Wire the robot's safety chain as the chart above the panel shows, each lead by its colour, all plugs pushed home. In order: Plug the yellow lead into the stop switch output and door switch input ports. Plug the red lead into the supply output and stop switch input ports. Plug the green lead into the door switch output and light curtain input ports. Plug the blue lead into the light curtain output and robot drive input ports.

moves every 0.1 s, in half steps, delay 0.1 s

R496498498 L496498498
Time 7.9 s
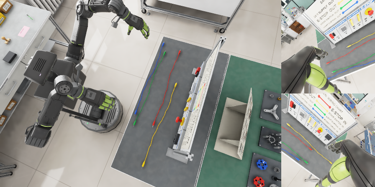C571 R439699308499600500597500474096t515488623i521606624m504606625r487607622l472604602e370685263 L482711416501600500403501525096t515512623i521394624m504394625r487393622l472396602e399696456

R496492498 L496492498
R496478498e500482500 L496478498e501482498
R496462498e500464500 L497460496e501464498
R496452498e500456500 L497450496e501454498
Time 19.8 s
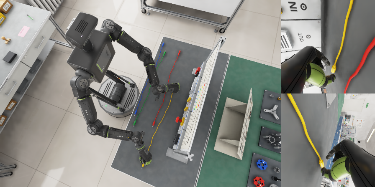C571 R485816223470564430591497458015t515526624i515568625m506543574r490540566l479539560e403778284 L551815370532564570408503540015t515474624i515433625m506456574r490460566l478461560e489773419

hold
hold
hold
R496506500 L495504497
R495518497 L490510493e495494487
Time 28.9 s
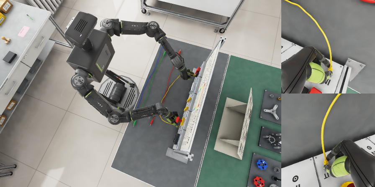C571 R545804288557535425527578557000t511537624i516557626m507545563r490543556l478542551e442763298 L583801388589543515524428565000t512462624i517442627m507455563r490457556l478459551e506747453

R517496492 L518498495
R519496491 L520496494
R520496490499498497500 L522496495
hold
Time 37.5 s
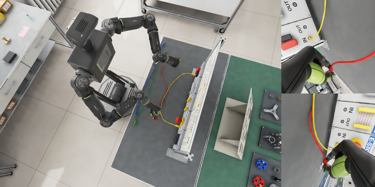C571 R509802303512557419597510521001t514535624i516557626m506545564r490543557l478542552e419783294 L557800416563546562445471578002t513466625i516444627m507456565r490458557l478459552e500754476

R532484508496446514500t501513495i502486495l500500499 L478486395528546515500t503487496i501513496m500499499r500500499l500500499
R535488505495446515500 L484488393528546515500t503486496i502514495
R537492502495446515500t502513496 L487492395528546515500t503485495i502515494m500499498r500499499
R540496499496446514500 L492494399528548515500i503516494r500499499
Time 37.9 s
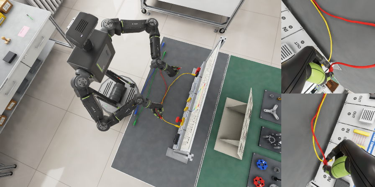C571 R518800305537556426579522557001t513535624i516557626m506545563r490543556l478542551e418774287 L554798392577542547478447582001t513466625i516444627m507455564r490458557l478459552e505751459

R543498498498446514500 L496498403529548514500l501499499e509470418
R546500495497448516500 L505500409529548514500e504476416
R551500491495448515500 L515500416528546515500e497482421
R552502489496452514500 L521504431525540514500
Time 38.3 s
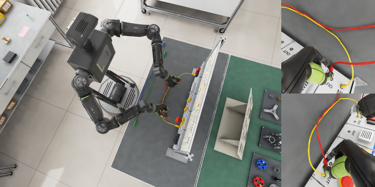C571 R529800305557560444548532582001t513535624i516557626m506545563r490543556l478542551e424765285 L555798369586543528513429569001t513466624i517444627m507455563r490457556l478458551e505745441

R549504490498462510500 L524504443519534511500
R546504491498478504500 L529506456510520507500
R544506490t501511496i502489496r500500499 L534506465
R535504492500498500500t500507498i501493498 L528506478
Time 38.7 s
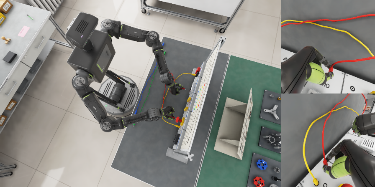C571 R540802302565563457526536590001t513535624i516557626m506545563r490543556l478542551e433762289 L561800356587547516531423555001t513466624i517444627m507455563r490457556l478458551e502745427

R522502495m500500501r500500501l501499501 L520502490
R510500498t500506498i501494498m500500502 L510500498t503487496i501514495
Rl501499502 Lt503491498i501510497
Rm500500502r500499501 Lt503492498i501508498m500501501r500500501l500501501
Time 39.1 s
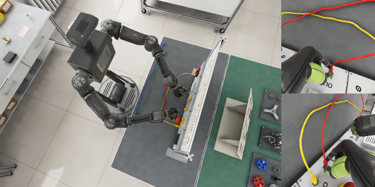C571 R545803301565563457525535590002t513534624i516558626m506545564r490543557l478541552e436761291 L565801354587547516531423556002t513466624i516444626m507455563r490457556l478458551e501746424

Lt503491498m500501502r500501502l500501502
hold
Lm500500502
L497500505
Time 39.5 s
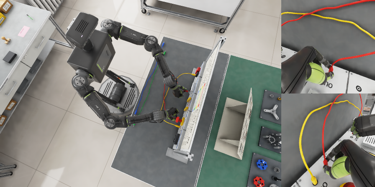C571 R545803301565563457525535590002t512535624i516558626m506545565r490542558l478541553e436762291 L565801354587546516531423556002t513466625i516443627m507456565r490458558l478459553e501746424

R498498504 L498500508
hold
R498496504
R498496504
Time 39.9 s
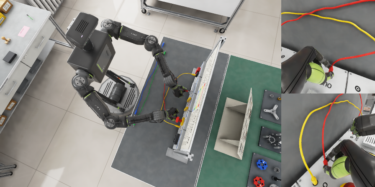C571 R545803301565563457525535590002t512535624i516558626m506545565r490542558l478541553e436762291 L565801354587546516531423556002t513466625i516443627m507456566r490458558l478459553e501746425

hold
Lt501491497i502510497r500500501l501500501
hold
hold
hold
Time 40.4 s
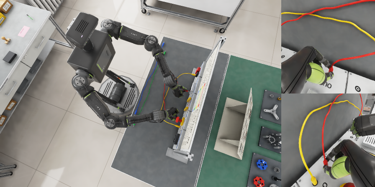C571 R545803301565563457525535590002t512535624i516558626m506545565r490542558l478541553e436762291 L565801354587546516531423556001t513466624i517444627m507456566r490458559l479459553e501746425

hold
hold
hold
R505500504498506499500t501507499i501493498 L501494498498498495500t502490497
R508502506499510497500i501492498 L503492493498494490500i501510497r500500499l500500499
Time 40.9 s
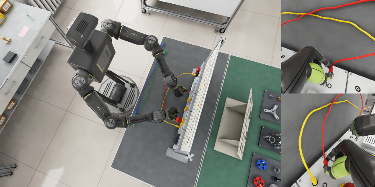C571 R545803301565563457526536590002t512535624i516558626m506545565r490542558l478541553e436762292 L565801354587546516530423556001t513466624i517444627m507456566r490458559l479459554e501746424

R509500509498510495500t501508498r500501500 L505498494496492489500m500500499
R506500507497510496500m500500499 L504502495495492491500
R505498504499506497500 L504502497498494495500
R505496503 L503500499
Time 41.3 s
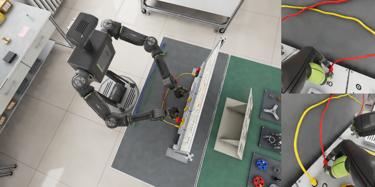C571 R547804302563560451533536587001t512535624i516558626m506545565r490542558l478541553e437762293 L567801352589540520522422559001t513466624i516443627m507456565r490458558l478459553e500747421

R504498500 L504500502
R504496500 L504498500
Lt501489497i501512496r500500499
R502498501i502491497r500500499l500501499 L504496502t501488497i502514496m500500499l500500499
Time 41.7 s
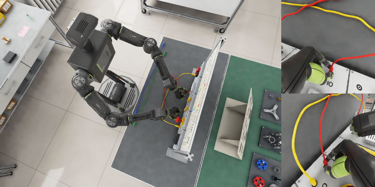C571 R548804301563560451534536587001t512535624i516558626m506545565r490542558l478541553e438762294 L568801352589540521521422559001t514466624i516443627m507456565r490458558l478459553e499748420

Rm500500499 Lt501486496i502515495r500499498l500499499
Lt501484495i503517494m500499498l500499499
Rt500510497i501490497r500500499 Lt501483494i503518493
Rt501513496i502488496m500500499 L503496504t501482494i503519493
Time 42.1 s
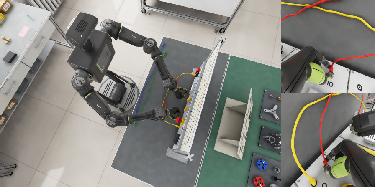C571 R548804301563560451534536587001t513535624i517557626m506545564r490542557l478542552e438762294 L568801352589540521521422559001t513466624i516444627m507455563r490457556l478458551e499748420

Rt501514495i502486495l500500499 L495498506
Rt502515495i502485494r500501499 L489498510t502482494
Rt502516495i502484494 L488498508t503484495i503517494
Lt503489497i502512496
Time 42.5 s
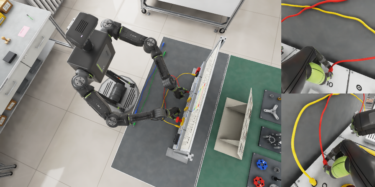C571 R549804301563560451534536587000t513536624i517557626m506545563r490543556l478542551e438762294 L566802352589540520521422559001t511465624i516444627m507455563r490457556l478458551e500748422

Rt501515495 Lt504491498i502510497
L498498504t504490497m500501501
Lr500500501
L500498504499498502500l501501501
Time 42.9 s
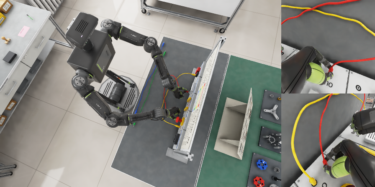C571 R549804301563560451534536587000t512536624i518557626m506545563r490543556l478542551e438762294 L566801353589540521521422559001t512466624i516444627m507455563r490457556l478458551e500748422

Rt502515495 L501500507501496503500
L503500504501496503500
L504500500501494503500
L505498498
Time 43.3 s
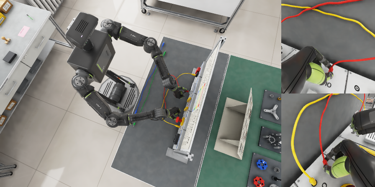C571 R549804301563560451534536587000t512536624i518557626m506545563r490543556l478542551e438762294 L567802353588541523521422559001t512466624i516444627m507456564r490457557l479459552e499748420

L503498499
Rt503515495 L504498500
L506498501
hold
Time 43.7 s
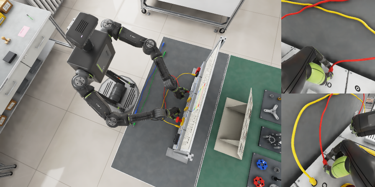C571 R549804301563560451534536587000t513536624i518557626m506545563r490543556l478542551e438762294 L568802352587542525521422559001t512466624i516444627m507456564r490457557l479459552e498748417

hold
Rt503512496i500488495 Lt502488496i501512496m500500501
R501496503t503511496 L503498504t503485495i502515495
R504496500t503512496 L505496503t503484495m500500499r500500499l500499499
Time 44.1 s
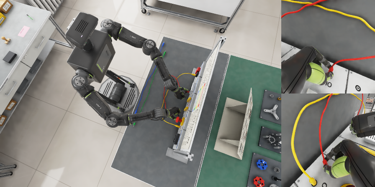C571 R549804301563560451534536587000t513536624i517557626m506545563r490543556l478542551e438762294 L568802352588542524521422559001t512466624i516444627m507456564r490457557l479459552e498748417

R505496498t503513496i501486495 L506496501t503482494i503518493
R505496498500502500500t502516494i502484494 L509496500t503479493i503521492
R507496499t502519493i502481493 L509496500t504477491i504523490
R508496497t502521492i503479491 L508496502t504475490i503526489m500499500
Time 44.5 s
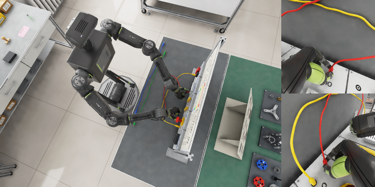C571 R549804301562561451534535587000t514536624i516557626m506545563r490543556l478542551e440762295 L570802352588542524521422559000t513464624i521444627m507456563r490457556l478458551e497748415

Rt503523490i505476489 Lt505473489i501529487
Rt504526489i504473487 Lt506473488i504530485
Rt504525489
Li506530486
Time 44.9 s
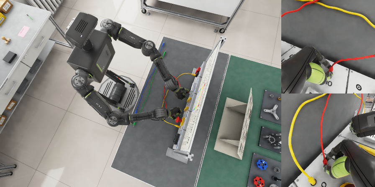C571 R550803301562561451534535587000t513537623i517557626m506545563r490543556l478542551e440762295 L570802352587542524521422559000t512464624i516444627m507455563r490457556l478458551e497748415

hold
Rt506528487i505471485 L505496503499500497500t507469486i506533484
R504498497t506530485i505469483 L506496501499498497500t507467484i507535481
R507498494499498497500t506531485i506468483 L509496500499496497500i507536481
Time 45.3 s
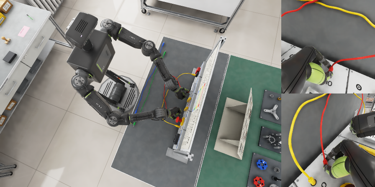C571 R550804301562561451534536587000t513537623i516557626m506545563r490543556l478542551e440762295 L570802352588542525520422560000t512464624i516444627m507455563r490457556l478458551e497748415

R510498493 L512496499t507466484
R512498492 L514496498499498497500t507466484
R515496492 L519496498r499500499
R518496491 L522496499
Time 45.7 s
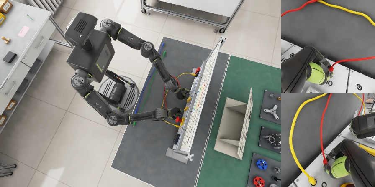C571 R550804301563560451533535587000t513537623i516557626m506545563r490543556l478542551e441762296 L570802351587541527518422560000t513464624i517445627m507455563r490457556l478458551e495748411

R518496489 L522496499t506467484i507537479
R518498489 L522494499499500497500
R514496489t505530486i506467482
hold
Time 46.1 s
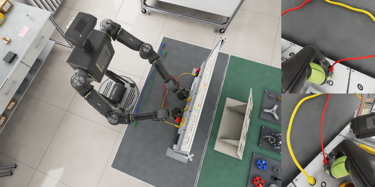C571 R552803300563561452533535587000t514537623i516557626m506545563r490543556l478542551e442761297 L571802350587541527518423561000t513464624i517444627m507455563r489457556l478458551e493749409

hold
R506500496t502516494i502482493 L509500504t503482494i503520492
R499502502t499500500i499500500 L499504506t500499500i500500501
R499502502t500498500i500502500 L499504506t501502500i501498500
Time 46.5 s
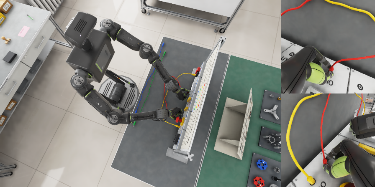C571 R551803300563560451534535587000t514536623i516557626m506545563r490543556l478542551e441762296 L571802350587541526518423561001t513465624i516444627m507455563r489457556l478458551e495749412

R497500501498500499500t500497500i500504500 L497500507t501503500i501496500
R483494508t501491500i499511499m500500502r500499502l500499501 L483496512t501508499i499487498m500501503r500501502l500501501
R466486515t502490500i499511499m500499505r500500504l501497503 L466488522t502511499i498480498m500502507r501503503l501502505e524486542
R445478519499506497500t502494501i499506500m500499504r500499504l501498505 L447480539495492497500t501508500i498487498m500502507r500502506l500501503
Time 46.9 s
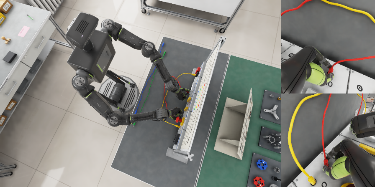C571 R550804301564560451534536587011t514529624i516565625m506545564r490543557l478541551e438762293 L569802351588540526517422561011t514472624i516438627m507455565r490458557l478459552e499747418

R426476521502516496500m500499507 L438476557489482495500t501501500i499497499m499500506r500501504l501502503
R412478519503530493500m500500506r500497504l500500502 L435480578482470492500t500497500i500504500m499500504l501502503
R405478515504542491500t500501500i500499500m500500505r500498505l500500502 L436480594475460488500r500500502
R399482513505548489500 L442484605473458487500m500500502r500500502
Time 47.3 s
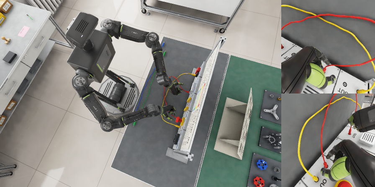C571 R533799304557558442549533581016t515525625i515569626m506543572r490540562l478539556e424765285 L556798365585539536503429570017t515475624i515430625m506457572r490460562l479462557e505745439

R399482508506550487500l501500502 L447486610475458488500r500500502l500500502
R397484503506550487500m500500501r500500501 L450488611476460489500i500501500r500500502
R394486499503550488500l500500502e457518493 L454488613476460489500r500500502
R393488497503550488500 L458488615476460489500r500500502l500499501
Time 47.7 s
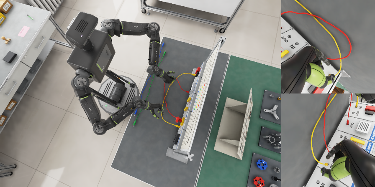C571 R509795304538556427578523558015t515526624i515569626m506543574r490540566l479539558e411771282 L544795390575541552474446580016t515475624i515431625m506457574r490460565l479462559e505748460

R397490494505550489500l500500501 L461490617476462489500
R400492491505552489500 L466490616477460487500e478504585
R408494490505552489500 L467492617477458487500
R428496484504552491500 L470494616475456486500
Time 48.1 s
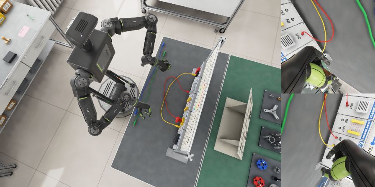C571 R486793302514557419596513526015t515526624i515569626m506543574r490540566l479539559e404775282 L535793415563545563447464577016t515475624i515431625m506457574r490460566l478461560e500749480

R449498483504550491500 L474494612473456487500
R466500488503542493500 L485496584476464489500
R475502493503532495500 L493498554485472491500
R483500499501524494500e509534528 L495500540488474492500
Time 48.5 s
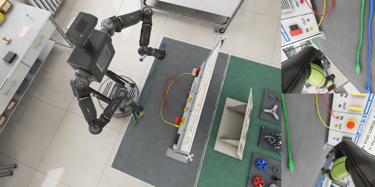C571 R475792299492559420600505493015t515526624i515569626m506543574r490540566l479539559e405779286 L530793437548553570425484564016t515475624i515431625m506457574r490460566l478461560e492750493

R480500495501524494500e492588574 L496500538485474493500
R473502492503530495500e483610607 L499498535482472492500
R470506493503534495500e489592609 L503500528483470490500
R483504494502528496500e503556583 L505502518485474491500
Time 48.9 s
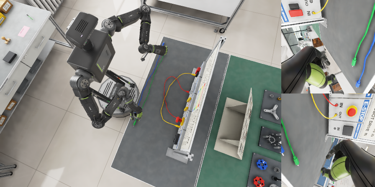C571 R469793298479562425596500472015t515526624i515569626m506543574r490540566l479539559e403798305 L529794445537560571412496548016t515475624i515431625m506457574r490460566l478461560e490751497

R498504495501520498500e512530550 L506502505489482495500
R502502496499510497500 L503500499495492497500
hold
L496496498
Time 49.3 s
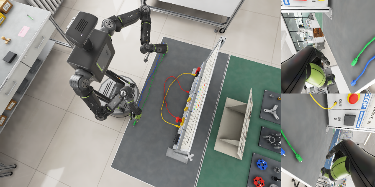C571 R468794298471563428592498460015t515526624i515569626m506543574r490540566l479539559e405802311 L530795446531564571408502538016t515475624i515431625m506457574r490460566l478461560e490752496

hold
hold
hold
L499498497
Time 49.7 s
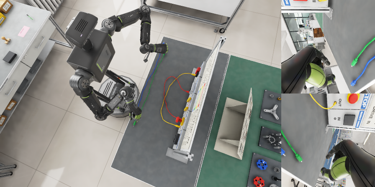C571 R468794298471563428592498461015t515526624i515569626m506543574r490540566l479539559e404802311 L530794446531563571408502538016t515475624i515431625m506457574r490460566l478461560e490752496

R499500497
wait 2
L496498498
hold
R496508498e493508510 L499506497
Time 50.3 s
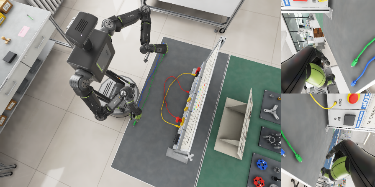C571 R468794297471563428592498461015t515526624i515569626m506543574r490540566l479539559e404802311 L530794445531563571408502539016t515475624i515431625m506457574r490460566l478461560e490752496

R495528497e477518525 L502526496
R495550497e462526540 L503546495500498500500
R495566496501500498500e452528546 L501558494
R495570496e454520534 L500562496498500499500
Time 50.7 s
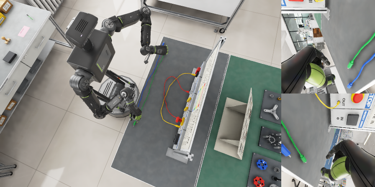C571 R468802297471563428592498461015t515526624i515569626m506543574r490540566l479539559e397807319 L531802445530563571407502538015t515475624i515431625m506457574r490460566l478461560e490756494

R495562497501500498500 L500558496497500501500
R496550498 L499546497e501514489
R498540499 L498534499
R498528499 L498524499
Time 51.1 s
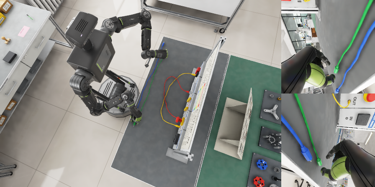C571 R467816297471564429592498461015t515526624i515569626m506543574r490540566l479539559e390809321 L531814444530564571407502537016t515475624i515431625m506457574r490460566l478461560e490760492

R498516499 L498516499
R497508501 L498506499
hold
R496504498
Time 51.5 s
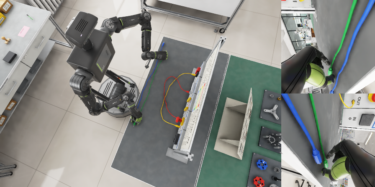C571 R467819297471564429592497460015t513526624i515569626m506543574r490540566l479539559e389809322 L531817444530564570407502538015t514475624i515431625m506457574r490460566l478461560e490761491

Lt501495500i500506499m500500499r500500499l501500499
Rt503499500i500499499 Lt501494499i501507498m500500497r500500497l501500497
R496502498t502504500i500494499 L499500502t501491498i501510498
R495498497i500495500 L499498502t502489497i502510497m500500497r500500497l501500497
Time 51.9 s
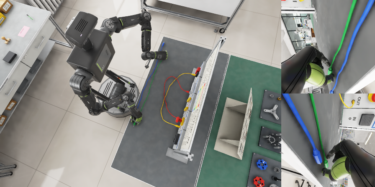C571 R467819297471564429592497461014t513526624i515567625m507543574r490540566l479539559e389809322 L531817444530564570407502538007t515469623i516438624m506457571r490460564l479461557e490761491

R495496497 L499498502t502490497i501510497m500500497r500500497
R497496496t502505500i501496500 L499498502t501493499i501507498m500500497r500500497l501500498
R498500499499500497500i500495500 L497500501499500497500t501495499m500500497r500500497l500500498
R498506499498500495500t501504500i500495500 L497506501498500495500t501494499i501506499m500500497r500500497l500500498
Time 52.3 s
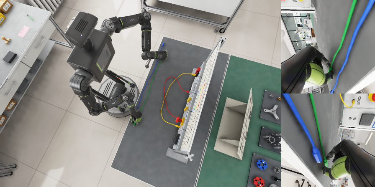C571 R467819296472564429592497461006t514531624i516562625m507543574r490540566l479539559e389809321 L532817444531564570407503538001t515465622i516441623m506457567r490460560l479461555e490761492

R497512501497500492500t501505500i500495500 L497512501497500492500t501492498i501509498m500500497l500500498
R496516498497500492500i501494500 L497516501497500492500t502489496i502511496m500500497r500499498l500499498
R496518498498500495500t503506500i501493500 L498518504498500495500t503486495i502514494m500499498
Rt503507500i501491499 L499518502t504484494i503517493r500499499l500499499
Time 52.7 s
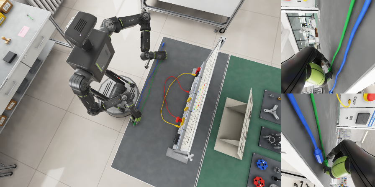C571 R467819297476563427591489461003t511533625i515560627m506543574r490540566l479539559e386809322 L531818444535564569408510537000t513464622i516441624m506456564r490460558l479460552e489762492

Rt504507500i501490499 L499518502t505482493i504519492m500499499r500499499l500499499
Rt504504499i501492498 Lt505479491i504522490m500499499
Rt505513496i503482494m500500499r500500499l500500499 Lr499499499l500499499
Rt507523491i505472489m500500497r500500497l500500497 Lt504478491i503523490r499499499
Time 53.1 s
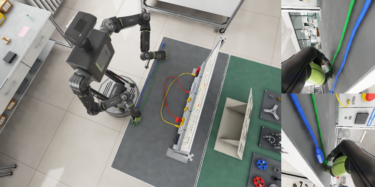C571 R467819297476563426591489461001t510535625i516558627m506543574r490540566l479539559e386809322 L532817444536563569408512537000t514463622i518442623m506455563r490459557l478459551e489762492

Rt508533485i507465482l501500497 Li503523490r500499499
R503506499t507527489i506470486m500500497r500500497 L503506499t505483494i504519493r500498499
R512484497t506523491i505473488m500500497r500500497l501501498 L513484495t505486495i503515494
R529460494503496504500t507520493i505475490m500500497l501501498 L527462484500506504500t503488496i501513495
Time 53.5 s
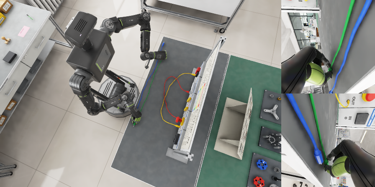C571 R468818296475564427591490461000t510536624i516556627m507543570r491540562l479539556e388809322 L532817444534564569408510537000t514464622i520443624m506455562r490457556l478458551e489762492

R547444493499486506500t507518494i503480492m500500497r500500497l500500498 L539446472504514502500t503490497i498509497
R558444494497472512500t507511497i502487496m500500497r500500497l500500498 L542444467509526504500t502497499i499502499e517460497
R568448496494458517500t506510497i502489496m500500497l500500498 L547444460515540507500t502498500i500501500
R575452500493450519500t505512497i502487496m500500497r499501498l500501498 L549448457516550508500t501497499i500502499m500500501r500500501l500500501
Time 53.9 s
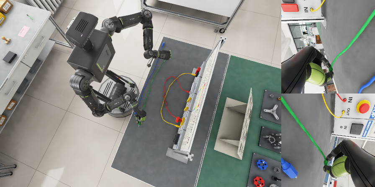C571 R482806295485560421598498480001t512534625i516556627m507543566r491540558l479540553e400806316 L543805437545561566416503555002t515465623i516441624m507455562r490457556l478458551e492754491

R581458507493446521500t503514496i502486495m500501498 L547456451516552508500t500495499i500504499
R583466516493446521500t503516495i503485495m500501498l500501499 L544462448516552508500t500494498i501506498
R584472524493446521500t503517495i503484495r500501499l500501499 L540470443516554508500t500493498i501507498r500500499
R583478530493446521500i503483494m500501499 L535476439515554509500t500492497i501508497l501500499
